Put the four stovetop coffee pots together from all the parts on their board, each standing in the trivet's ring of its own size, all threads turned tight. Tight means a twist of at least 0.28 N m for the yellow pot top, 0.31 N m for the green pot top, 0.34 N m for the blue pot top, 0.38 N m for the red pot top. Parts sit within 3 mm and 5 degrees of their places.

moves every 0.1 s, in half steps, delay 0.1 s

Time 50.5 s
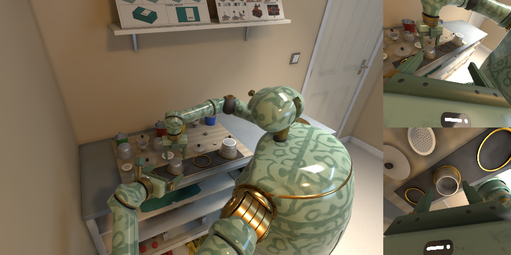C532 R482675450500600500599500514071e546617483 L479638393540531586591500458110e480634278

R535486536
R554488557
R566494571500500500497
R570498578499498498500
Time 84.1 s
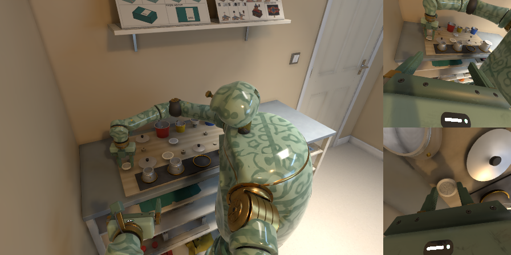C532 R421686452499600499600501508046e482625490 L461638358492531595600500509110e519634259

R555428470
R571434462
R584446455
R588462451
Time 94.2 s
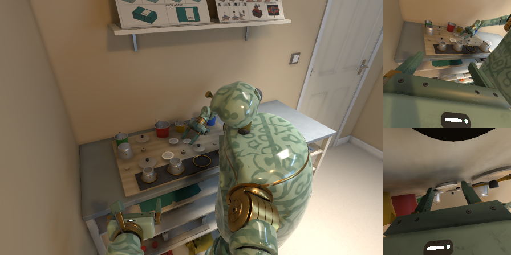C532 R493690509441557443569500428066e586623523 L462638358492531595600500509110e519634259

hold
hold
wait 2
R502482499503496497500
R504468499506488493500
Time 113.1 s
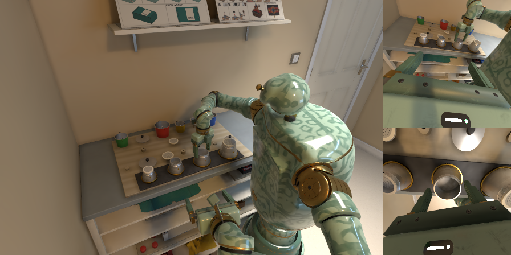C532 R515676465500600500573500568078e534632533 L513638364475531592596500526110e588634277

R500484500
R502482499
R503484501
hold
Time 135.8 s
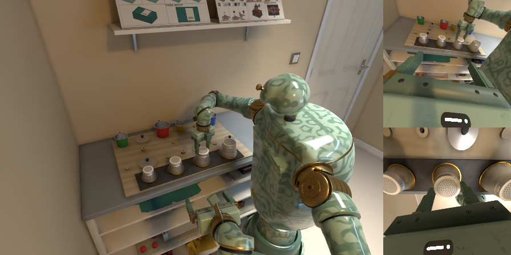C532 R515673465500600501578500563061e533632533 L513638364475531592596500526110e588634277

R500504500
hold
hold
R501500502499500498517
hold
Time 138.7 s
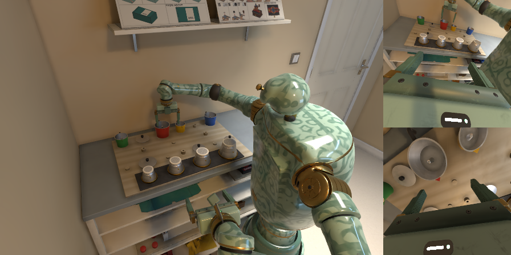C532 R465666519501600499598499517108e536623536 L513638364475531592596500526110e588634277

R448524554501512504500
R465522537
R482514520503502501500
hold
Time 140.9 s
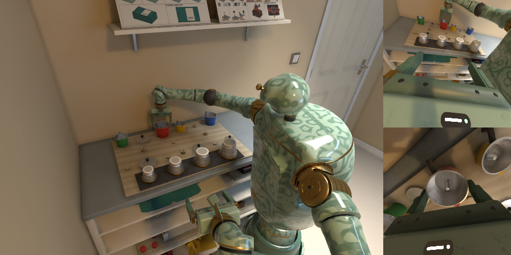C532 R456678531499600500599501510093e529628529 L513638364475531592596500526110e588634277

hold
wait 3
R507478491500492500500
R516454479500482500500
R532442460500470500500
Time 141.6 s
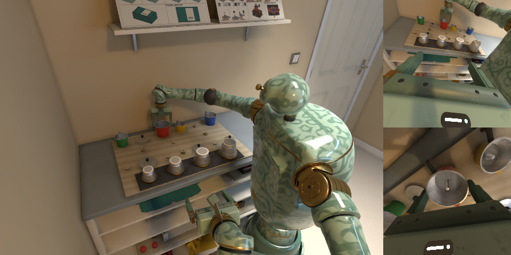C532 R457675530499600500599501514093e529627530 L513638364475531592596500526110e588634277

R547444439500458500500
R560452426499446498500
R562458421499440498500
R565466417499434498500
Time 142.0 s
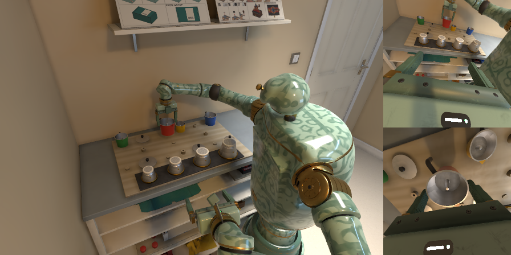C532 R467664516499600500588501547093e535623535 L513638364475531592596500526110e588634277

R565470417499430498500
R565474417500428500500
R566476415500426500500
R566478415499426498500
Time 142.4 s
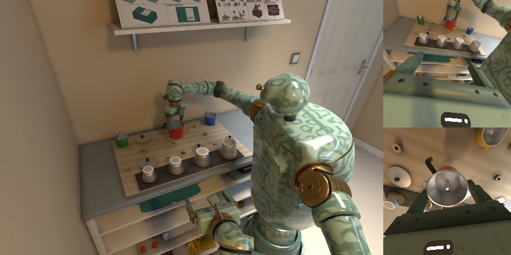C532 R479659501499600501559500581093e540620538 L513638364475531592596500526110e588634277

R566480415499428498500
R566482415499432498500
R566482415499436498500
R564484416500444500500e467498474
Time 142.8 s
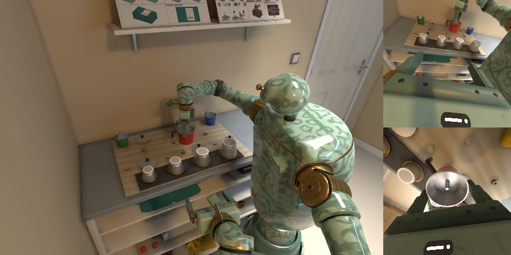C532 R495655481499600500504500600093e538617537 L513638364475531592596500526110e588634277

R561486419500452500500
R552490433499464498500
R537492452499476498500
R520494475
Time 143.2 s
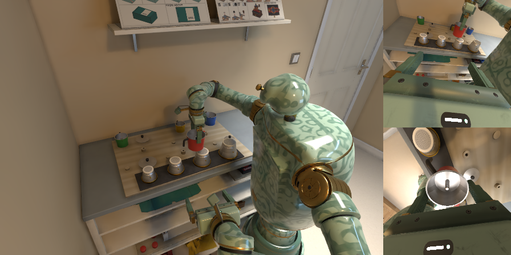C532 R507652465499600501472499596093e531616532 L513638364475531592596500526110e587634277

R507496491
hold
hold
B499500499
B491499493
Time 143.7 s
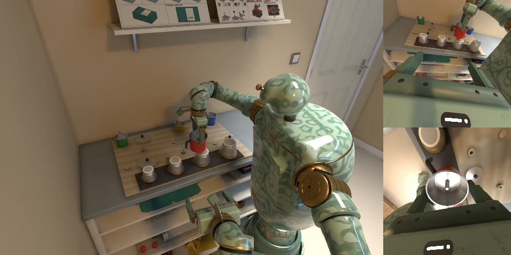C532 R509652463500600500470500595093e529616530 L513638364475531592596500526110e588634277

B477498482
B462498471
R510494503499498503500 B451498464
B447498461
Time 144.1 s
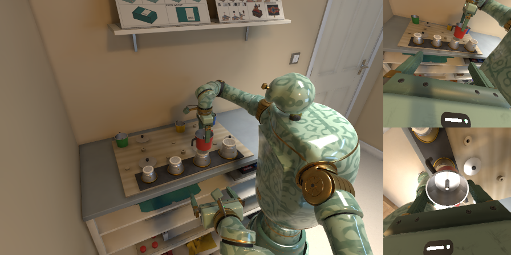C532 R520652470500600500475500597093e544616535 L519638370480531593598500521110e590634279

B451498463
B460498469
B474498480
R497500499
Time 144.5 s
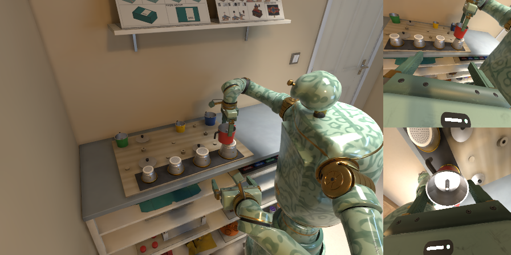C532 R548652481499600500484500599093e578616544 L536638383490531594599500511110e596634285

hold
hold
hold
hold
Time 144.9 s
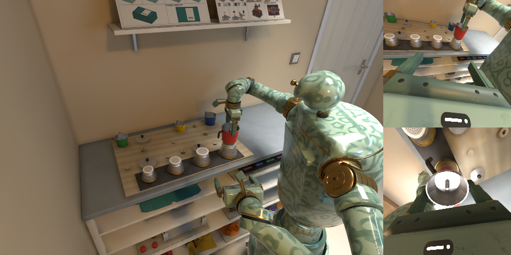C532 R550652482500600500486500599093e582616545 L537638384491531595600500510110e597634285

hold
hold
R495502498 L504510522
R491506499500502500500 L512520549
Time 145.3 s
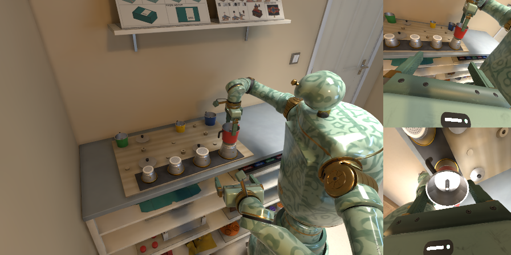C532 R551652483499600500486500599093e582616545 L538638384491531595600500510110e597634285

R489512500 L515530573500502500500
R491514499499502498500 L516536588
R496508500 L519538594501502502500
R500502500 L521540595501502502500
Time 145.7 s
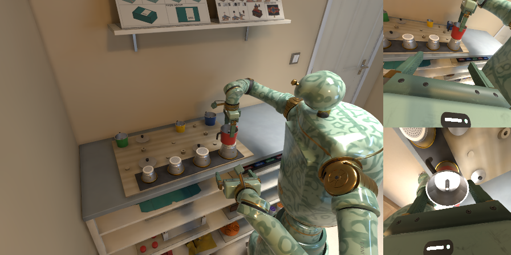C532 R549655482500600500487500599093e581617544 L540644399492531595600499509110e588645291

L524540596498502501500
L522540597498502501500
L520542597500502500500
L520542597500504500497
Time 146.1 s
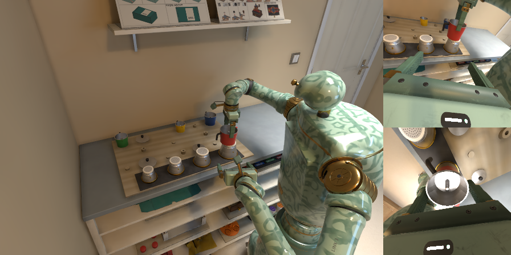C532 R549655482500600500487500599093e581618544 L544653420494531595600500507110e575656304

L520542597
L519544595498502501500
L519546595500502500500
L519546595500502500500
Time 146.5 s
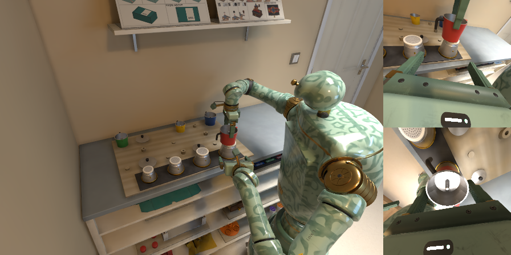C532 R549655482500600500487500599093e581618544 L548662441496531595600500504107e567667322

L518544592
L516542588498502501500
L513536572
L509528552
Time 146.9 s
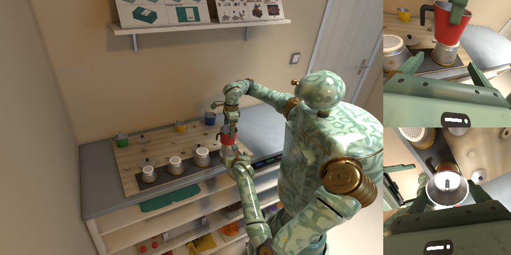C532 R549655482500600500487500599093e581618544 L551671459498531595600500502107e565676341

L506516526
hold
L500502500
hold
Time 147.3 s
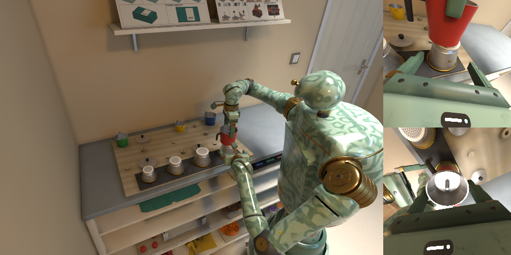C532 R549655482500600500487500599093e581618544 L552676469498531595600500502107e565679348

R502498499 L499500503
R510498498 L492500514501500502500
R518500497501500502500 L485500529
R515502499 L489506545
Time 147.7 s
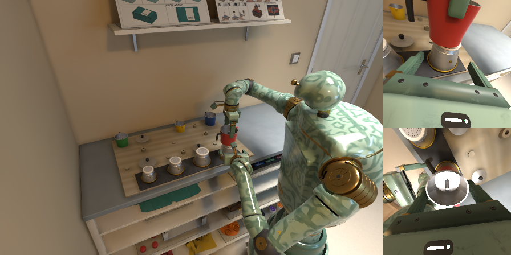C532 R549655482500600500487500599093e581618544 L551676470498531595600500502107e565679349

R506502500 L497512553
R500504500 L500514545
R500506500 L500510534
R502508499 L502506521
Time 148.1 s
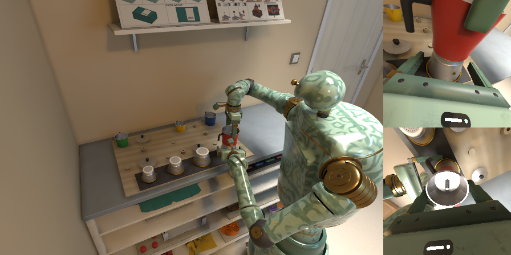C532 R551656482500600500487500599093e582618545 L550678480498531595600500502107e564679359

R502510499 L502502510
R502508499
R500506500
R500502500
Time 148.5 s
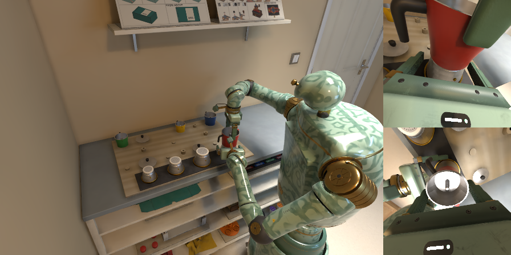C532 R551659482500600500487500599093e583620545 L550679483498531595600500502107e564679362

hold
hold
L500500500500500500463
hold
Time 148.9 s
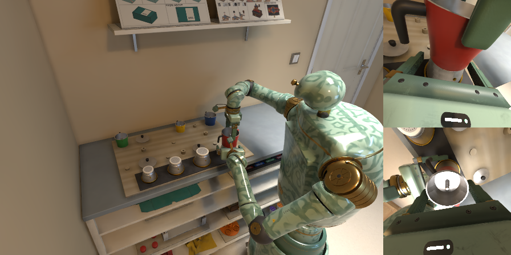C532 R551659482500600500487500599093e583620545 L550679483498531595600500502107e564679362

hold
hold
R503502501502526499500
R503502501502570499500
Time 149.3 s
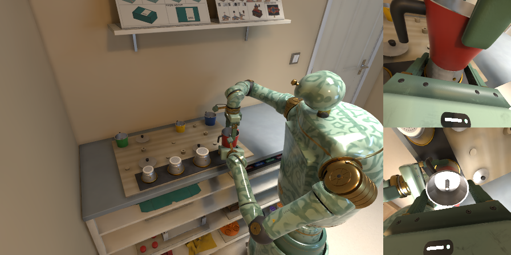C532 R551659482500600500487500599093e583620545 L550679483498531595600500502085e564679362

R503502501502602499500
R503502501502612499500e494524496
R504502500502614499500
R504502499502612499500
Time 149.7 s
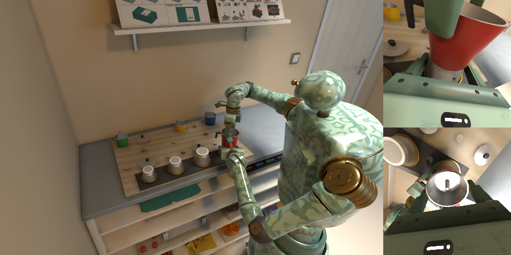C532 R551659482499600500550501586093e582623545 L550679483498531595600500502085e564679362

R504502499501612497500
R504502499499614498500e497512497
R504502499499614498500e500504500
R504502499499612498500e500500500
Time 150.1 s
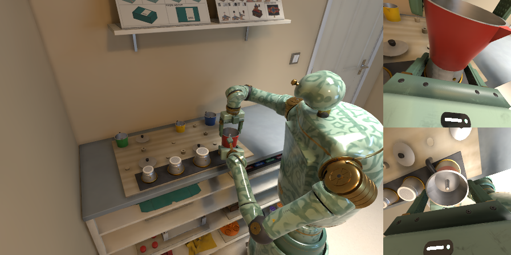C532 R551659482499600500598501519093e581627544 L550679483498531595600500502085e564679362

R504502499501614497500e497500499
R504502499501614497500e497502499
R504502499499614498500e500502500
R503502497499612498500e501502502
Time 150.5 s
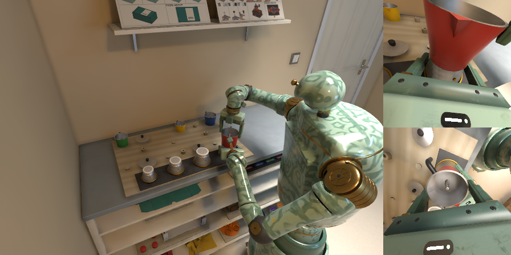C532 R551659482499600501579501439093e581627544 L550679483498531595600500502085e564679362

R503502497499612498500
R503502497499614498500e500504500
R502502499498614501500e503498503
R502502499498612501500e503502501
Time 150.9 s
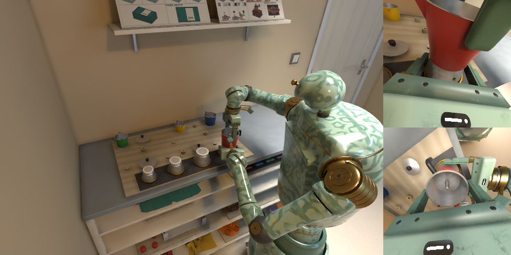C532 R551659482500600501507501400093e581627543 L550679483498531595600500502085e564679362

R501502497500612500500e501506502
R501502497500614500500e500502500
R502502499498614501500e503502501
R502502499498612501500e503504501
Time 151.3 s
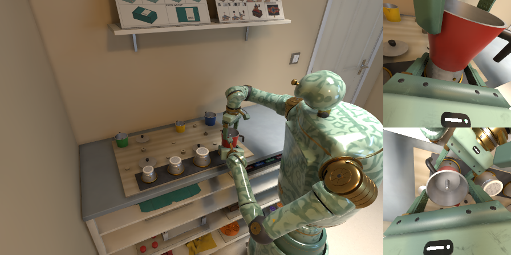C532 R551659482500600501438500422093e581627543 L550679483498531595600500502084e564679362

R500502500500612500500e500504500
R500502500500614500500e500502500
R502502499500614500500e500498500
R502502499500612500500
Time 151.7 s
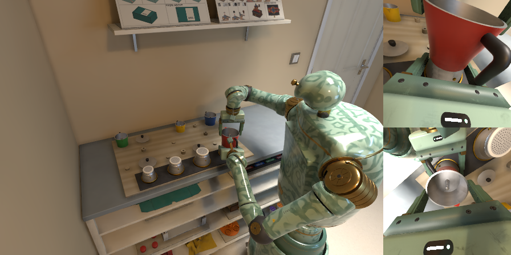C532 R551659482500600500400500495093e581627543 L550679483498531595600500502084e564679362

R503502501502612499500e499512498
R503502501502614499500
R503502501500588500500
R502502499500544500500
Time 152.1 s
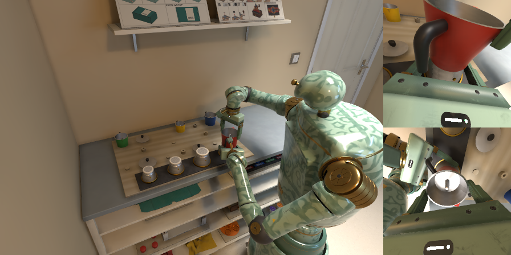C532 R551659482500600500430500571093e580629543 L550679483498531595600500502084e564679362

R502502499500512500516
hold
hold
R500500500
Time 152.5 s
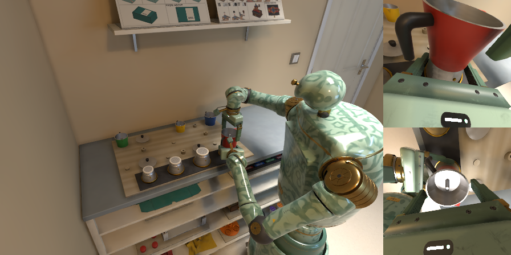C532 R551660482500600500454500589109e580631543 L550679483498531595600500502084e564679362

R500496500500476500500
R500488500500434500500
R500482500500404500500
R500480500500394500500
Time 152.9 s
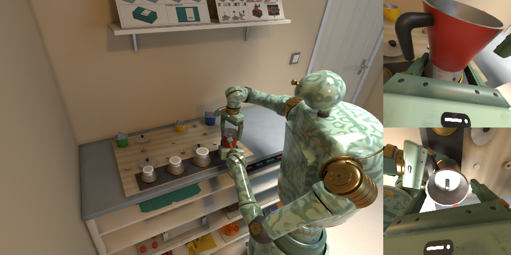C532 R551659482500600500442500581109e580629543 L550679483498531595600500502084e564679362

R502482499500392500500
R502486499500392500500
R502490499500392500500
R500494500500394500500
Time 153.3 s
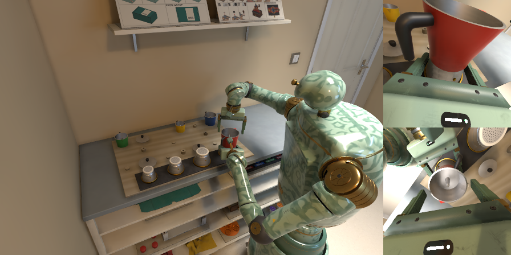C532 R551655482500600500400500505109e581621544 L550679483498531595600500502084e564679362

R500498500498394501500
R500500500498394501500
R503498501500392500500
R503498501500392500500
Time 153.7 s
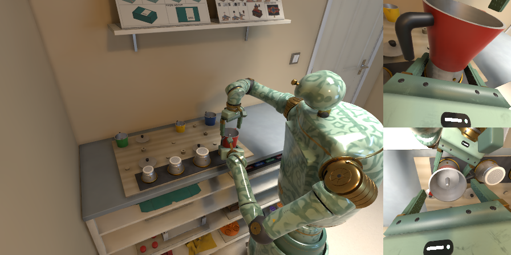C532 R551655482500600500421500439109e582617545 L550679483498531595600500502084e564679362

R500502500500394500500
R500506500500394500500
R500510500500392500500
R502516499500392500500
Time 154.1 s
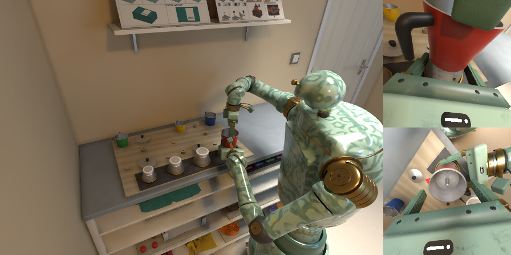C532 R551655482500600500499500400109e583613545 L550679483498531595600500502084e564679362

R500518500498394501500
R500516500498394501500
R501512502500418500500
R500506500500460500500
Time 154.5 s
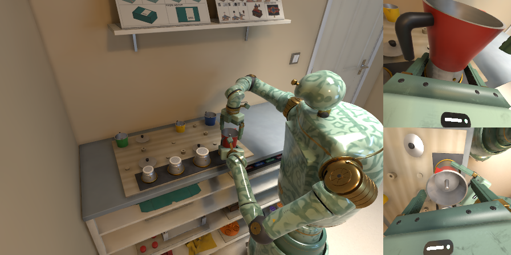C532 R551659482500600500565500424109e584612546 L550679483498531595600500502084e564679362

R502500499500490500475
R502498499
hold
R502500499500500500500
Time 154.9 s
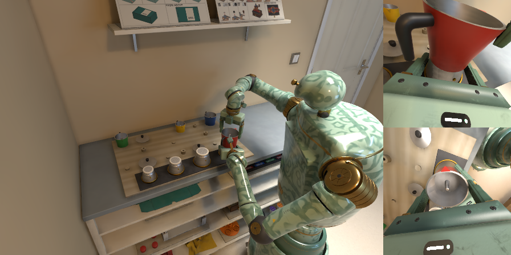C532 R551660482500600500583500445092e585612546 L550679483498531595600500502084e564679362

R502500499500524500500
R502500499500568500500
R502500499500598500500
R502500499500606500500
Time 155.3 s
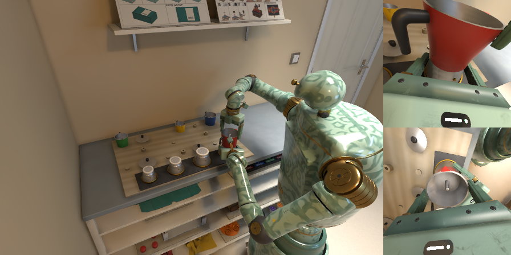C532 R551660482500600500575500434092e584613546 L550679483498531595600500502084e564679362

R502500499502606499500
R502500499502608499500
R500500500503608501500
R500500500502606499500
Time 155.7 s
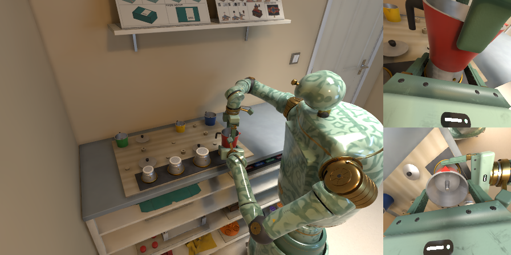C532 R551660482500600499494499400092e584617546 L550679483498531595600500502084e564679362

R500500500502608499500
R501500502502608499500
R501500502502608499500
R503500501502606499500
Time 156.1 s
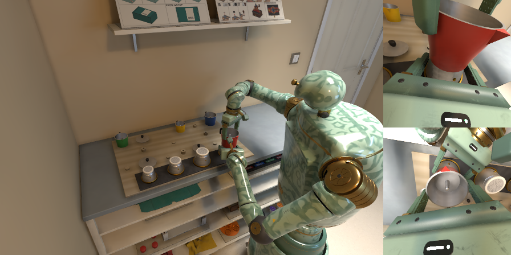C532 R551660482499600500424499435092e583621545 L550679483498531595600500502084e564679362

R503500501501606497500
R503500501499606498490
R503500501499608498500
R502500499499608498500
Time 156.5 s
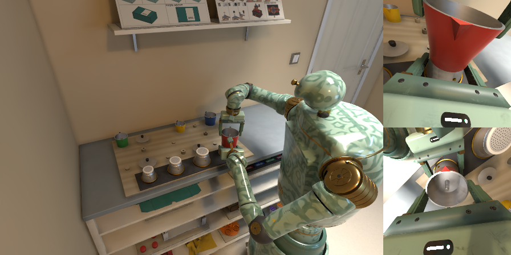C532 R551660482499600500401499510091e582625544 L550679483498531595600500502084e565679362

R502500499499608498500
R503500501499606498500
R503500501500582500500
R504500500500540500500
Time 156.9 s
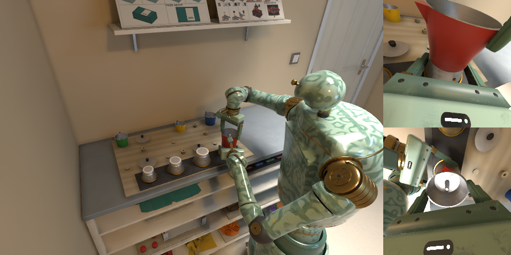C532 R551660482499600500431499573091e581630543 L550679483498531595600501502084e565679362

hold
hold
R502500499499500498518
hold
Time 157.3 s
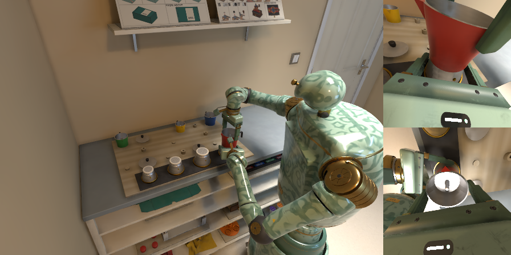C532 R551660482499600500454499589091e580631543 L550679483498531595600501502084e564679362

hold
hold
R502498499500492500500
R502488499500452500500
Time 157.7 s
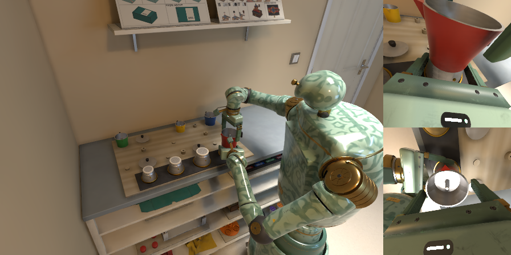C532 R551660482500600500454500589109e580631543 L550679483498531595600500502084e564679362

R500478500500408500500
R500474500500388500500
R500478500500384500500
R500488500500384500500
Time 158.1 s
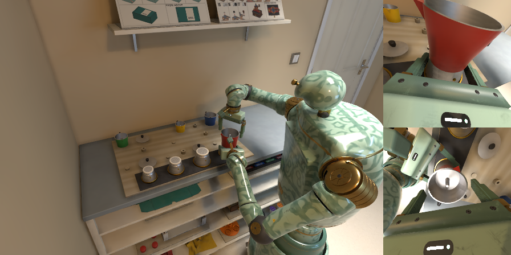C532 R551656482500600500413500550109e580625543 L550679483498531595600500502084e564679362

R500496500500384500500
R500498500498384501500
R502498499498384501500
R502500499500386500500
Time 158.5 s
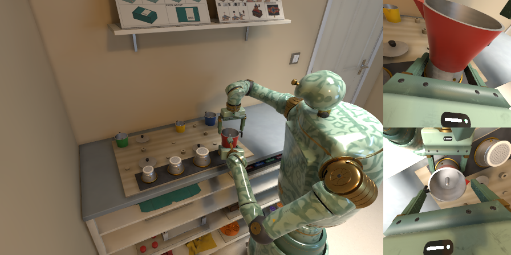C532 R551655482500600500406500465109e582619544 L550679483498531595600500502084e564679362

R500500500500386500500
R500502500500386500500
R500508500500384500500
R500514500500384500500
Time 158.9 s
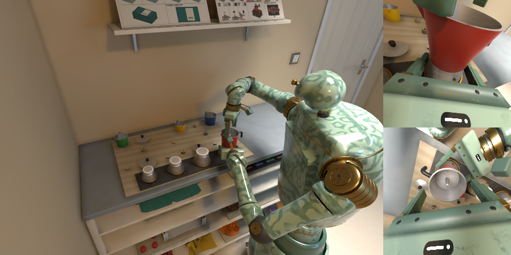C532 R551655482500600500456500410109e583615545 L550679483498531595600500502084e564679362

R501516502500384500500
R501518502500386500500
R500516500498394501500
R502510499498432501500
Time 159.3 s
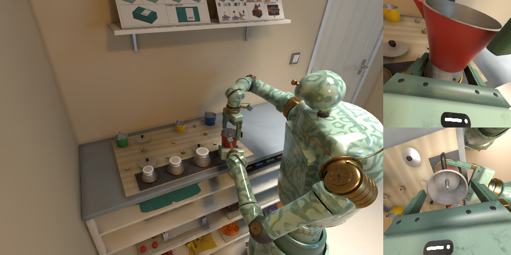C532 R551659482500600501550501413109e584613546 L550679483498531595600500502084e564679362

R502502499500476500474
R500500500
hold
hold
